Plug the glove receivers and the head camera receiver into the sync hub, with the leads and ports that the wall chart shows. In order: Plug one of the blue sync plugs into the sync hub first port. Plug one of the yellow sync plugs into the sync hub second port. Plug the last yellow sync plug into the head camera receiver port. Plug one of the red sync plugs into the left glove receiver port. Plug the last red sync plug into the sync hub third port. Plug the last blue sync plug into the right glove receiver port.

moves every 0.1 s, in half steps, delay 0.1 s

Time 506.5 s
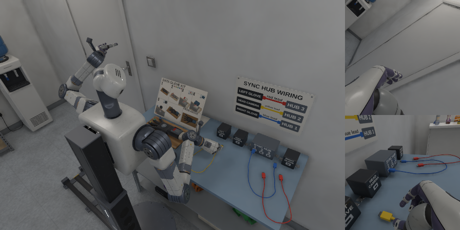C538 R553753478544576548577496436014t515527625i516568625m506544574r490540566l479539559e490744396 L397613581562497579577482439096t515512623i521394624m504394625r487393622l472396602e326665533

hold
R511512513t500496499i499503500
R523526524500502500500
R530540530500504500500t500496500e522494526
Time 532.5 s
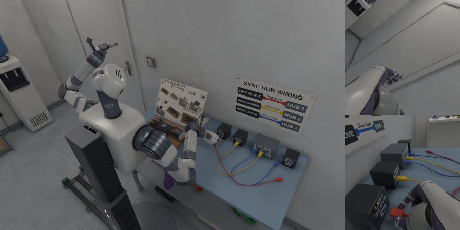C538 R558758500545575548573500431006t516532625i516560625m507545563r490543556l478542551e500740416 L396613581562497579577482439096t515512623i521394624m504394625r487393622l472396602e326665533

hold
hold
R503500503
R506500508
R508498510e512494509
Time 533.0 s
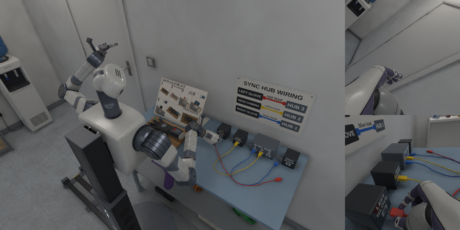C538 R558758501545575548573500432006t516532625i516560625m507545563r490543556l478542551e500740416 L396613581562497579577482439096t515512623i521394624m504394625r487393622l472396602e326665533

R506498510e517492506
R505500505e514494501
hold
Rt502511497i502489497
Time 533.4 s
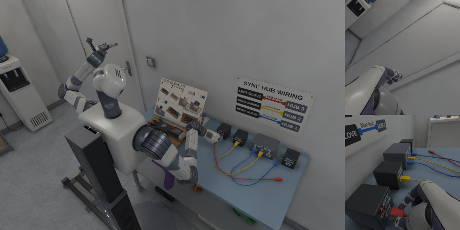C538 R560757502545575548573500432006t516532625i516560625m507545563r490543556l478542551e502739418 L396613581562497579577482439096t515512623i521394624m504394625r487393622l472396602e326665533

Rt503513496i502488496
Rt503515495i503486495
R503500505t503522492i504478491
R503500511t504531487i506469485
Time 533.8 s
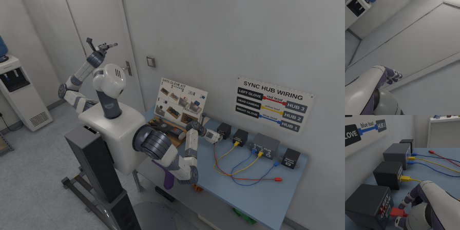C538 R560757502545575548573500432005t516532624i516560626m507545563r490543556l478542551e502739418 L396613581562497579577482439096t515512623i521394624m504394625r487393622l472396602e326665533

R504500516t504531486i505469484
R503502519i504468484
R506504518t506530487i506469485
R504504515
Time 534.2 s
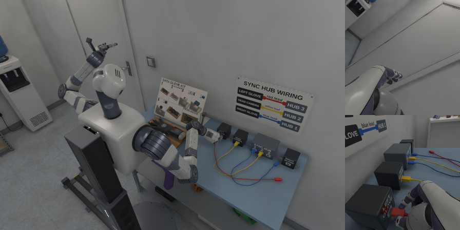C538 R560757503545575547572500431004t515534624i516560625m507545563r490543556l478542551e502739419 L396613581562497579577482439096t515512623i521394624m504394625r487393622l472396602e326665533

hold
hold
R509502515i507468484
R513504515t507530486i507467483
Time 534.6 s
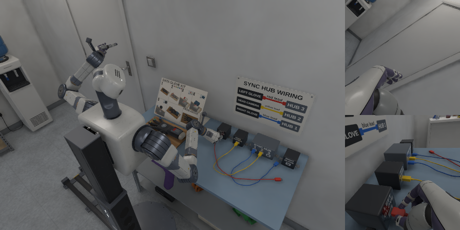C538 R560757504546576547572500431004t515534624i515560626m507545563r490543556l478542551e502738420 L396612581562497579577482439096t515512623i521394624m504394625r487393622l472396602e326665533

R512504517
R508504518
hold
R504504517t504530486
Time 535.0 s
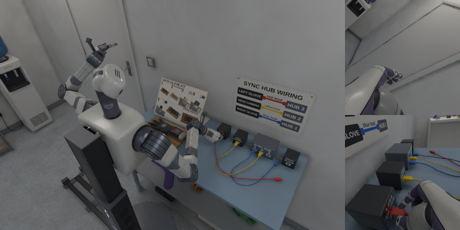C538 R561757505545576547572500431003t514535623i515561626m507545563r490543556l478542551e503738421 L396612581562496579577482439096t515512623i521394624m504394625r487393622l472396602e326665533

R503502511
R503502505
R503502503
hold
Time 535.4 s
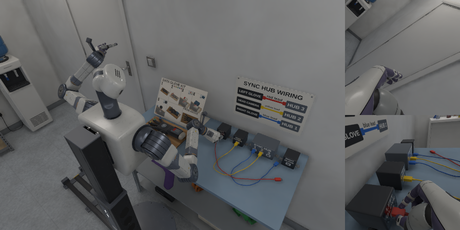C538 R561757505545575547572500431003t514535623i515561626m507545563r490543556l478542551e503738420 L396613581562497579577482439096t515512623i521394624m504394625r487393622l472396602e326665533

hold
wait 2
R500500500
R497500497
R497500497
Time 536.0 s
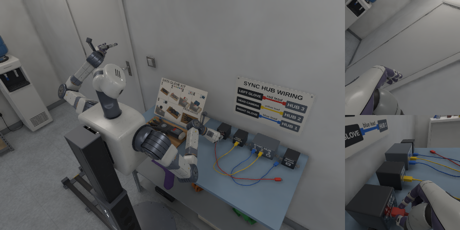C538 R561757504545575548573500431003t515535624i515561626m507545563r490543556l478542551e502739420 L396613581562497579577482439096t515512623i521394624m504394625r487393622l472396602e326665533

R497500497t503524490i505473488m500500499l500500499
Rt501516495i503481493r500501499l500501499
Rt501517494i503480492
Rt502521492i504476490
Rt501511496i502488496
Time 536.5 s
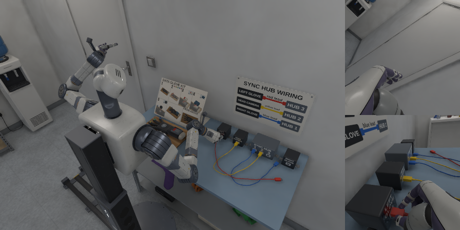C538 R561757504545575548573500431004t515534624i515561626m507545562r490544555l478542550e502739419 L397613581562497579577482439096t515512623i521394624m504394625r487393622l472396602e326665533

R498500500t500501500i500501500r500499500l500499500
Rt499498500i498502500
R500500502t500496500i499504500
Rt500493500i499506500m500499503r500499502l501499502
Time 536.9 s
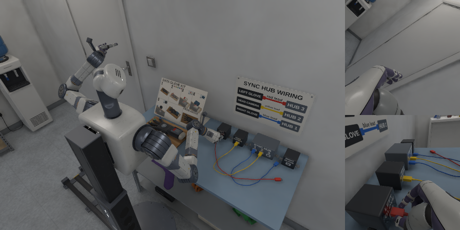C538 R561757504545575548573500432007t515533624i516563626m507545562r490543555l478542550e502739419 L396613581562497579577482439096t515512623i521394624m504394625r487393622l472396602e326665533

R500500500t500494500i499505499m500499504r500498506l501499503
R500492490t500497500i500502499m500499508r500499505l501498506
R498478475m500499505r500499507l500499504
R506466452500504500500i500499500
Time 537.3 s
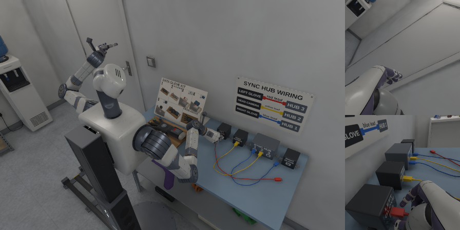C538 R561756503545575548573500432015t515526624i515568625m507544568r490541560l478540555e502739418 L396613581562497579577482439096t515512623i521394624m504394625r487393622l472396602e326665533

R518460426500512498500m500499504r500499504l500500502e515502454
R533464409500520498500e519500449
R545474402499524498500r500500502e516498452
R551482401498530500500m499500502l500500502e512498460
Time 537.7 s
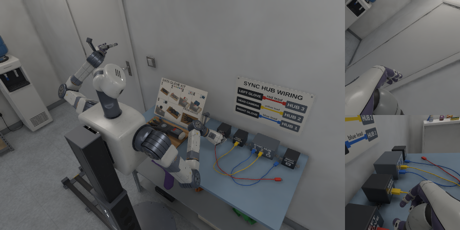C538 R564750490549575545568500426014t515527624i515568625m507543572r490540565l478540557e505739411 L396613581562497579577482439096t515512623i521394624m504394625r487393622l472396602e326665533

R555488402498534500500m499501502e512496468
R556492407500536498500e512496474
R558494405499538498500m500501501l501499501e509496480
R560498406499538498500e490504498
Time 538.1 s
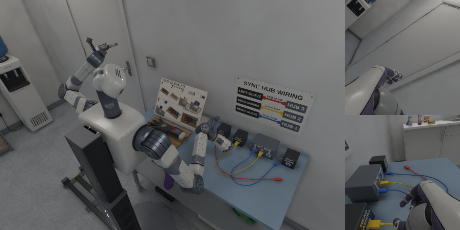C538 R577747467559574531547499412014t515527624i515568625m506543574r490541566l478540559e508738402 L396613581562497579577482439096t515512623i521394624m504394625r487393622l472396602e326665533

R562500408499538498500e475510517
R561506410498538500500e488506516
R563506412499536498500
R567508411499534498500
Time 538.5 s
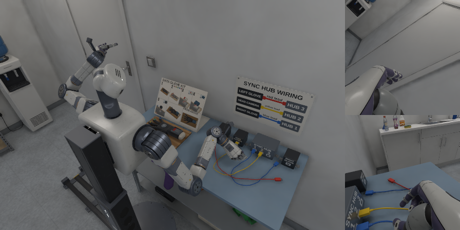C538 R588747450565574516525498403014t515527624i515568625m506543574r490541566l479539559e505740404 L396613581562497579577482439096t515512623i521394624m504394625r487393622l472396602e326665533

R569510412499534498500
R570514414498530500500e536482494
R569518420498526500500e539480491
R564520431499518498500
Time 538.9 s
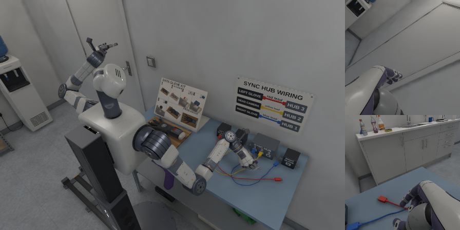C538 R602749432568574499502497400014t515527624i515568625m506543574r490541566l479539559e511737403 L396613581562497579577482439096t515512623i521394624m504394625r487393622l472396602e326665533

R551522453500510498500
R531520473
hold
R502502499
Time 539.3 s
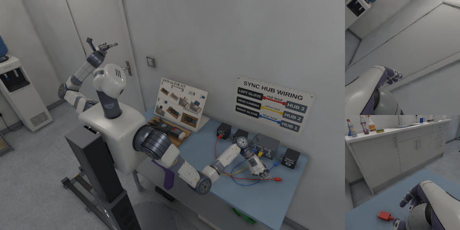C538 R613753421568573493493497400014t515527624i515568625m506543574r490541566l479539559e516734402 L397613581562497579577482439096t515512623i521394624m504394625r487393622l472396602e326665533

hold
hold
R519510498t500496500i500503500
R536522496
R547536495
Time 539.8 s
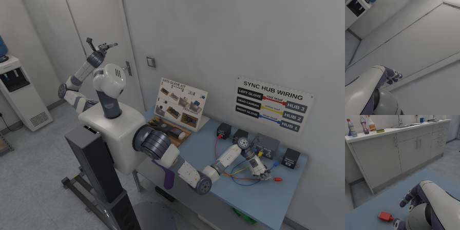C538 R614754420568573493494497400015t515526624i515568625m506543574r490541566l479539559e517734402 L396613581562497579577482439096t515512623i521394624m504394625r487393622l472396602e326665533

R545542494
R532538495
R517528498
R504516499
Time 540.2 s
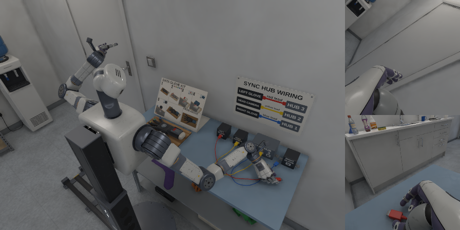C538 R623762419568573493494497400019t515523624i515571625m506544574r490541566l479539559e521731406 L397613581562497579577482439096t515512623i521394624m504394625r487393622l472396602e326665533

hold
hold
hold
R500502500t498503500i500495500
R500498500
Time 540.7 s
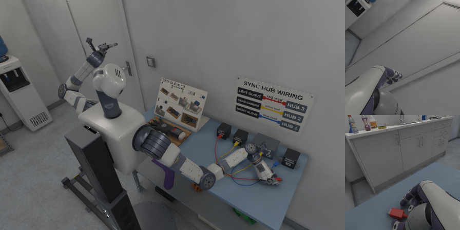C538 R624763419568573494494497400019t517523624i515570625m506544574r490541566l479539559e521730406 L396613581562497579577482439096t515512623i521394624m504394625r487393622l472396602e326665533

hold
Rt499504500i500495500
Ri500495500
Rt499503500i500495500
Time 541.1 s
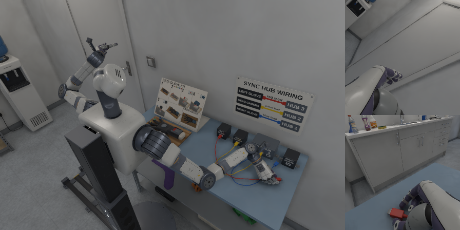C538 R624763419568573493494497400012t516527624i515565626m506544574r490541566l479539559e521730406 L396613581562497579577482439096t515512623i521394624m504394625r487393622l472396602e326665533

Rt499503500i500495500
Rt499504500i500495500
Ri500495500
Ri501496498
